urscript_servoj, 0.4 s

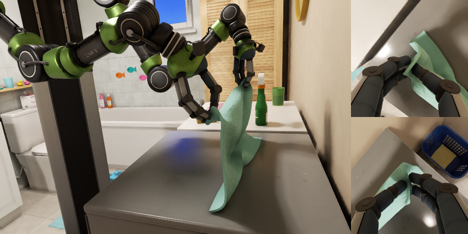R joints -37 45 62 28 -62 113, 678 256 1066, 42 12 -90, 5 -99 -11, 2, tips 0 -12 146, 12 7 147, -12 8 148. L joints 54 21 111 30 -108 135, 401 587 1067, -9 4 -99, 99 -12 -10, 0, tips 0 9 146, 12 -6 148, -12 -7 147. Torso joints 695. Camera 1120 -11 1191, -89 39 -25, 42 90 -9
servoj([-0.6413, 0.7833, 1.0793, 0.4859, -1.0867, 1.9657]) # right
rq_move(250) # right
set_thumb([0.000, -0.012, 0.146]) # right
set_index([0.012, 0.007, 0.147]) # right
set_middle([-0.012, 0.008, 0.148]) # right
servoj([0.9341, 0.3619, 1.9309, 0.5296, -1.8895, 2.3510]) # left
rq_move(255) # left
set_thumb([0.000, 0.009, 0.146]) # left
set_index([0.012, -0.006, 0.148]) # left
set_middle([-0.012, -0.007, 0.147]) # left
set_torso([0.695])

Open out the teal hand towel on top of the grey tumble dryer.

servoj([-0.6389, 0.9388, 0.8335, 0.6579, -0.8100, 1.7181]) # right
rq_move(255) # right
set_thumb([0.000, -0.003, 0.142]) # right
set_index([0.012, -0.001, 0.144]) # right
set_middle([-0.012, -0.001, 0.145]) # right
servoj([0.9297, 0.6082, 1.6874, 0.5890, -1.8570, 2.3896]) # left
set_thumb([0.000, -0.001, 0.143]) # left
set_index([0.012, 0.003, 0.144]) # left
set_middle([-0.012, 0.000, 0.145]) # left
